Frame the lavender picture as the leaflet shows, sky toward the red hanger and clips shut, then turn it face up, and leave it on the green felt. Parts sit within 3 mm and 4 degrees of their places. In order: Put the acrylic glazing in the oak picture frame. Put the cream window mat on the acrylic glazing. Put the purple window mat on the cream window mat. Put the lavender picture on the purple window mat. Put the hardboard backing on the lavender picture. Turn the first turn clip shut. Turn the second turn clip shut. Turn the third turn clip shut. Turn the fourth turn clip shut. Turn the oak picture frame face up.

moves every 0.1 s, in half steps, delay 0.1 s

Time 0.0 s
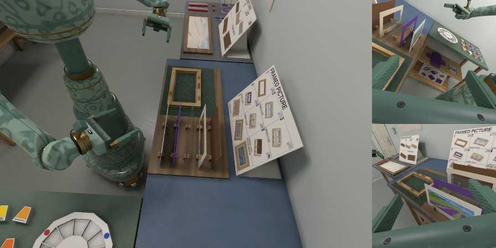C553 R456633349570518569570499429110e374575343 L469636482497526403404473496110e413579523

hold
B501497499
B505488497
B510477494
B515465491
B518456489
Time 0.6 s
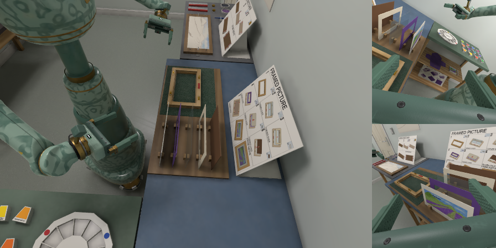C553 R458633343571518568569499428110e375575338 L472636475495525403404473497110e416579518

B521449487
B523445486
B524442485
B524441485
B523445486
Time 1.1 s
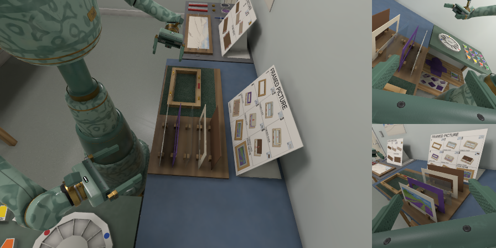C553 R466633309574518564566499425110e382575311 L487636441490526404404473502110e432579489

B521452488
B517460490
B513469492
B508480495
hold
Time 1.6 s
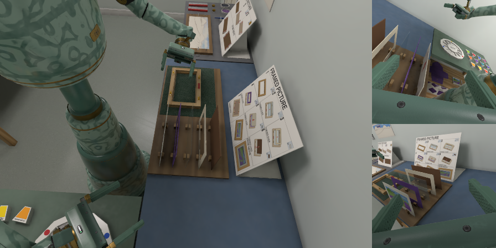C553 R470633284577518562563499422110e387575287 L497636414487526404404473506110e445579463

hold
hold
hold
hold
hold
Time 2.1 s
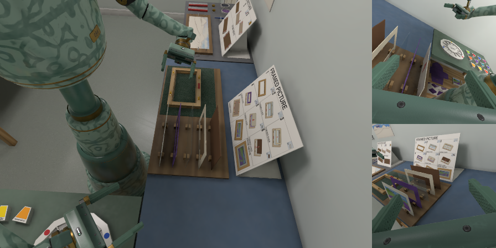C553 R470633284577518561563499422110e388575285 L497636414487526404404473506110e446579461

hold
R498498502
hold
hold
R500460498 L500500498500500500460
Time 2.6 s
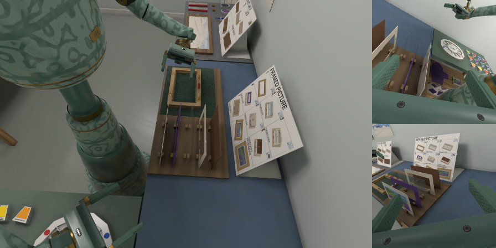C553 R470633284577518561563499422110e387575285 L497636414487526404404473506110e446579461

R500420498 L500500500500500500460
R496404501 L498498502500500500460
R496404503 L498498502500500500460
R500402500 L500500500500500500466
R502410500
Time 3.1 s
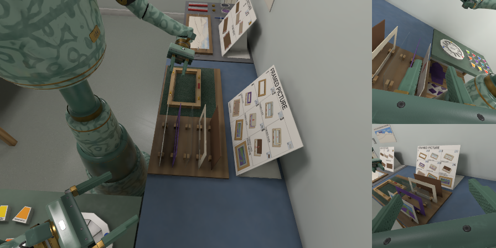C553 R470612284577519561563499422110e375569284 L497636414486526404404473506036e446579461

R500444500
R498478500
hold
hold
hold
hold
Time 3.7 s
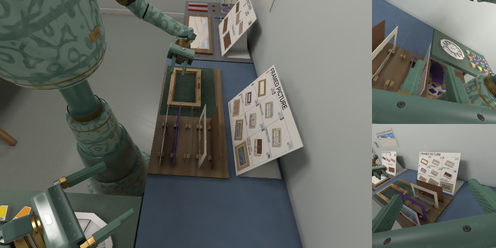C553 R470602284577518562563499422110e370565282 L497636414486526404404473506036e446579461

L500502500501502496500
L500504500504504489500
L502504498505506485500
L504506497506510480500
L506508499508512476500
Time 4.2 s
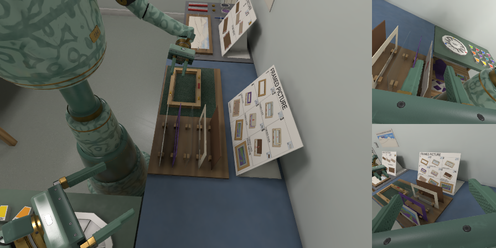C553 R470602284577518562563499422110e370565282 L497637413485530406402483510036e446579461

L508510499511514471500
L508512499512518465500
L510512500513522461500
L514514499516526454500e505496505
L516514501515528450500
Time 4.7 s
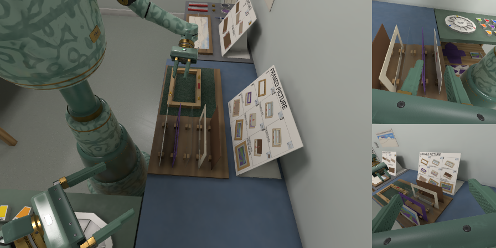C553 R470602284577518562563499422110e370565282 L500640413482544412404510525036e447579460

L521514502517532448500
L525514503518538444500
L529512505519542439500
L534510506520546435500
L540506507521552431500e507496505
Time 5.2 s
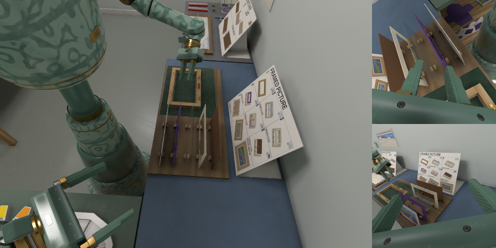C553 R470602283577518562563499422110e370565282 L506644414484567428435548559036e449578460

L546502506523556430500e509494506
L554500506527560426500
L564502502530558423500
L568508495533542427500
L563516488526514436500
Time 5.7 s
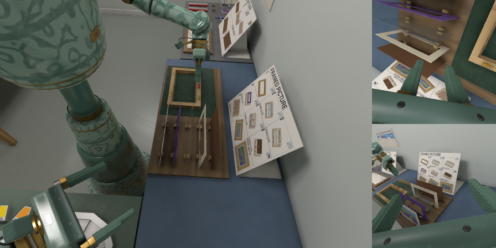C553 R470602284577518562563499422110e370565282 L521645415505587451512548587036e451577460

L550522484515486448500
L542520488504470456500
L539514493494464458500e462520485
L542502504488460459500e463516489
L546492526484456458500e466514490
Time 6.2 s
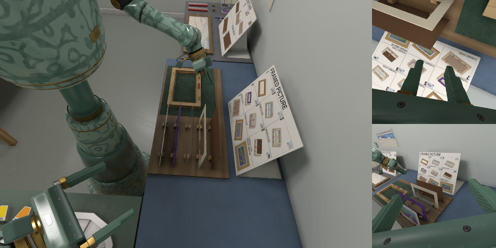C553 R470602283577518562563499422110e370565282 L535649412550578464514534593036e444581456

L547482546480456457500e470512491
L542476561475458456500e472510493
L531470565471462457500e474508493
L517464560471472457500e476508492
L505458546473482454500e478508492
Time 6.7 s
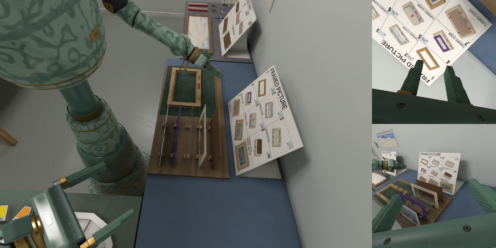C553 R470602283577518562563499422110e370565282 L546642425586544475498551586036e437584454

L494448522478498451500e482506493
L489428496493512444500e487504494
L491396453520530433500e499502494
L494368405547544418500e517496493
L491356367568552410500e535492493
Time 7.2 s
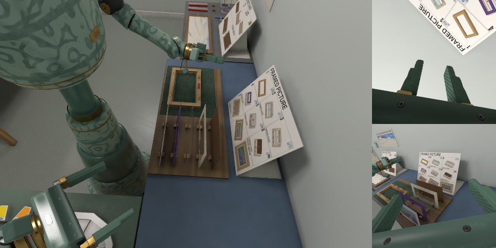C553 R470602284577518562563499422110e370565282 L545621422592496461536542583036e433585454

L482362353577552404500e546488495
L466378354578548398500e550484497
L450400365576546396500e550482497
L439426381570542397500e548480497
L434446397562542397500e548480497
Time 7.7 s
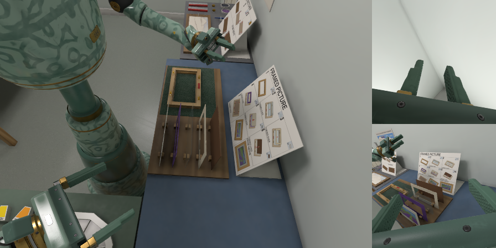C553 R470602283577518562563499422110e370565282 L536589384546475415559437551036e444582452

L433466415556542400500e546480495
L436484433553542404500e542480496
L443496448548540407500e540478496
L450506463542540413500e538478499
L459512477539540417500e536476497
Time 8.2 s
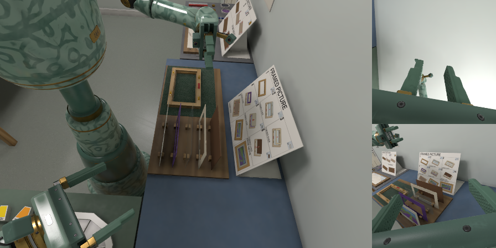C553 R470602283577518562563499422110e370565282 L519584364498503400486401498036e454577451

L469518488538540423500e534478498
L479520496536538430500e532478498
L488520502531534437500e528480499
L495516507528532442500e524480497
L500514510527530448500e522482498
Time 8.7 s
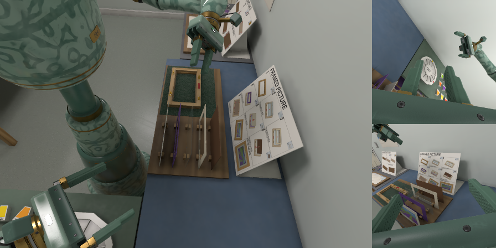C553 R470602283577518562563499422110e370565282 L513589362480543412425436486036e462571450

L503512514526528454500e522484498
L507510515523526461500e518486499
L509506515520522466500e516486497
L509504513517518470500e512488498
L509504513516516477500e510490498
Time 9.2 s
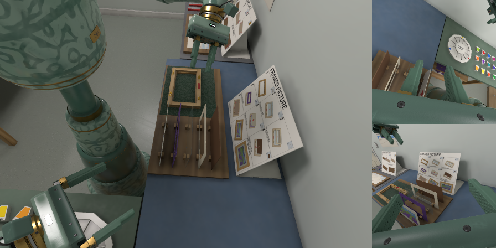C553 R470602283577518562563499422110e370565282 L515592366484569430403475498036e468566450

L506502511513512481500e510492498
L507500507508510486500e506494501
L505500505506506491500e504496499
L501500504503502495500
hold
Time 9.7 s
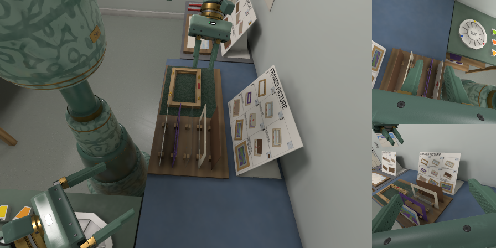C553 R470602283577518562563499422110e370565282 L516592368487576436401486504036e469565449

hold
hold
R500502500 L500502500
R500510500e500512502 L500510500e510498510
R500520500e500520500 L500520500e516502519
R500528500e497528496 L500528502500500500500e516512519
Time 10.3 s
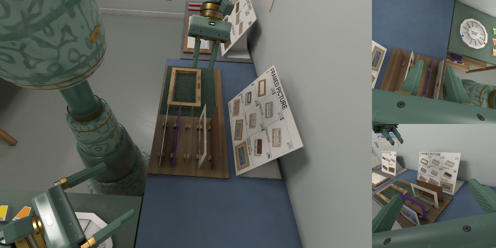C553 R470603283577518562563499422110e370566282 L516593368487576436401487504036e470565451

R500536500e497534496 L500534500e513522516
R500544500e499538496 L500542500e511528514
R498550500e504540497 L500550500e509530513
R498550500e502540498 L500550502e508532511
R500546502e502542498 L500546502e508534509
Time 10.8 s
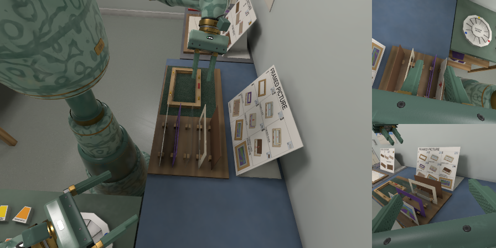C553 R470614283577518562563499422110e370575281 L516604368487576436401487504036e473571455

R500542500e500540498 L500542500e507536507
R500540500e500540498 L500540500e507534505
R500538500e498538498 L498538500e505534507
R500540500e500538500 L498540500e505534507
R498540500e500538500 L500540502e505534505
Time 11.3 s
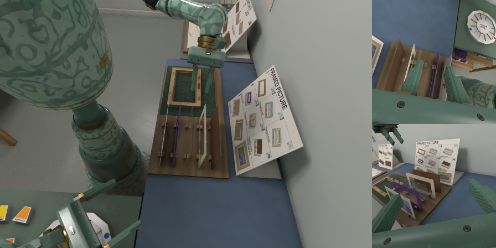C553 R470626283577518562563499422110e370586281 L516616368487576436401487504036e475580457

R498538500e500538500 L500538502e507534505
R500536500e498536498 L500536500e507534505
R500542500e500538498 L500542500e507536505
R500542500e500540498 L500540500e507536505
R500542500e500540500 L500542500e507538505
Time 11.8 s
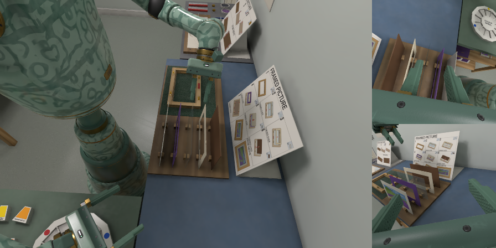C553 R470637283577518562563499422110e371597280 L516627368487576436401487504036e476590458

R500542500e500540500 L498542500e507538505
R498542502e500540500 L498542500e507538505
R500540500e500540500 L500540500e507536505
R500540500e500538500 L500542500e507536505
R500540500e500538500 L500540500e507536505
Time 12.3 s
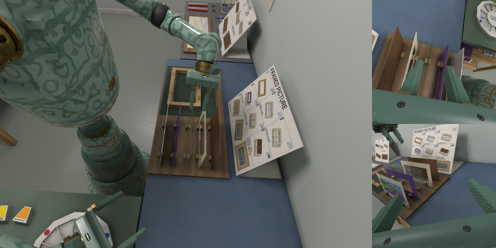C553 R470649283577518562563499422110e371608280 L516639368487576436401487504036e478600460

R500540500e500538500 L500538500e507536505
R500540500e500538500 L498540502e507536507
R500540500e500538500 L498542502e509536506
R498540500e500538500 L500540500e509536506
R498538500e500536500 L500536500e511534506
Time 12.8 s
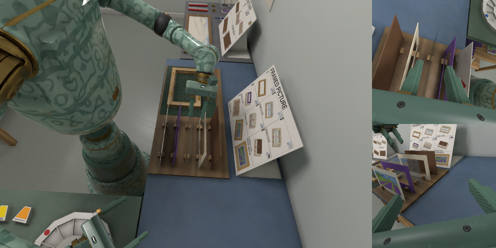C553 R470660283577518562563499422110e371618280 L516650368487576436401487504036e480610462

R500530500e498534498 L500530500e512530508
R500520500e498526498 L500520500e512520508
R500510502e498514498 L500510500e509506506
hold
hold
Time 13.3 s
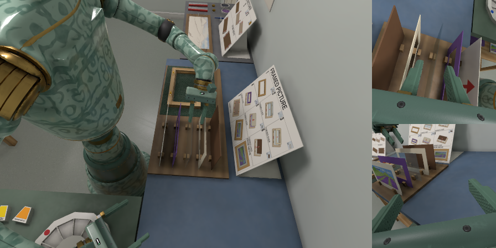C553 R470667284577518562563499422110e371626280 L516657368487576436401486504036e483616463

hold
hold
hold
E507499
E529495
E562489
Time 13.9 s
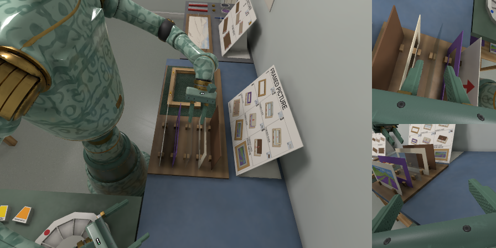C553 R470667284577518562563499422110e371626280 L516657368487576436401487504036e483616463

E594483
E613480
E615480
E598483
E565489
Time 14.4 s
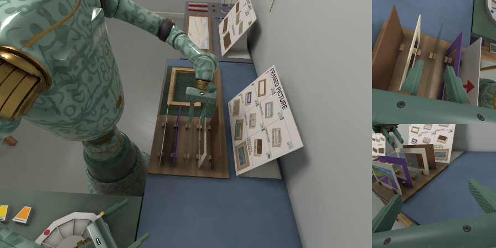C553 R470667284577518562563499422110e371626280 L516657368487576436401487504036e483616463

hold
hold
hold
hold
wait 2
L490536501
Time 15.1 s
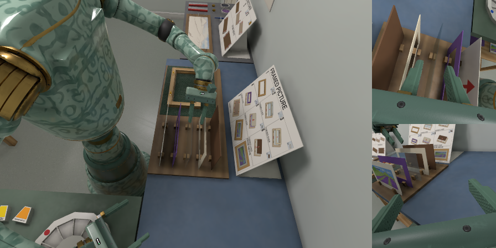C553 R470667284577518562563499422110e371626280 L516657368487576436401487504036e483616463

L482568504501502498500
L482572504
L489554503
L495530502
L497510501
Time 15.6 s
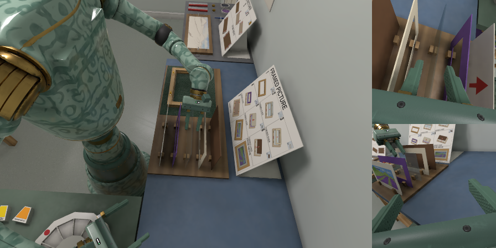C553 R470667284577518562563499422110e371626280 L513671368487576437401487505036e479622463

hold
L500500500500500500464
hold
hold
hold
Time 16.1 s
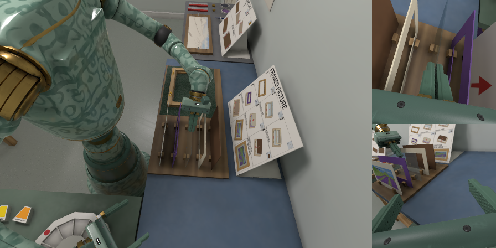C553 R470667284577518562563499422110e371626280 L513672368487576436401487505001e479622463

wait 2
L506458501
L510422506499500497500
L512418532
L512436561
L509462587
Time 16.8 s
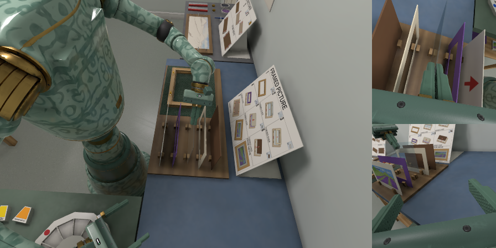C553 R470667283577518562563499422110e371626280 L514660371488576436401488505001e481617467

L505486603499500502500
L504496608
L504498608
L504498608
L503498609
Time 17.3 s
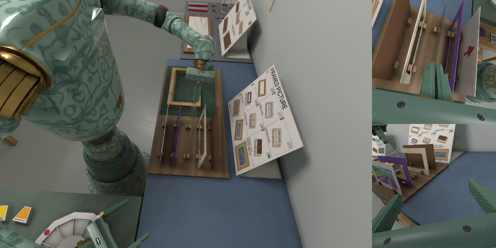C553 R470667284577518562563499422110e371626280 L516655397488576436401488505001e475610486

L502498608500500500500
L502500608501498498500
L497502608499496493500
L490506604501494487500
L479512596501490478500
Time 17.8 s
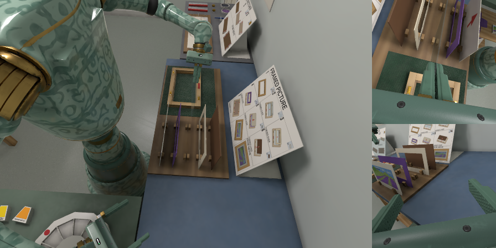C553 R470667284577518562563499422110e371626280 L517655426491576436400491503001e462604502

R498500499 L470516586502486471500
L466518577502484467500
L465518567502486467500
L465516563502486467500
L469514560501486469500
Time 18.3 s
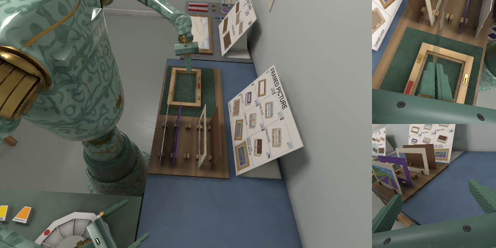C553 R470667283577518562563499422110e371626280 L510659449519576437402517491001e440592516

L480508539502490480500
L494504515
hold
hold
L493520496502500488500
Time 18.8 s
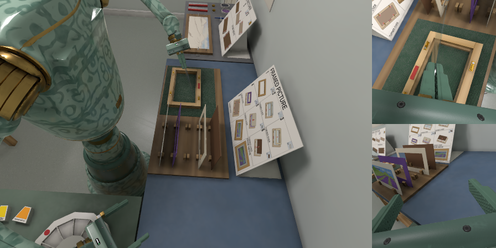C553 R470667283577518562563499422110e371626280 L506661457534572440406532485001e433583520

L486540492505500475500
L486544492504500477500
L493534496504502484500
L503522502504506493500
L511510504501512498500
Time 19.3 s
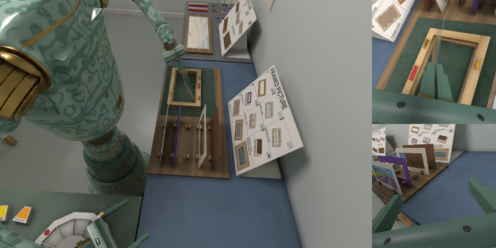C553 R470667283577518562563499422110e371626280 L504670456545568442412546487001e432587519

L518502505500516500500
L520498504500516500500
L520498504500514500500
L518502505500512500500
L516502504500512500500
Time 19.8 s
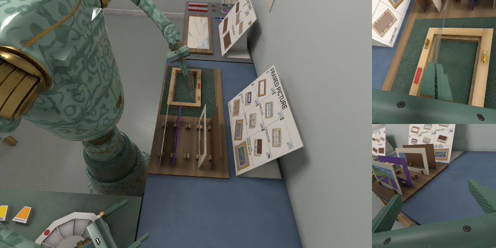C553 R470667283577518562563499422110e371626280 L508671457537568437412547498001e434592518

L514504503500510500500
L510502503501506498500
L502502501501502498534
L488506500500500500500
L477514501
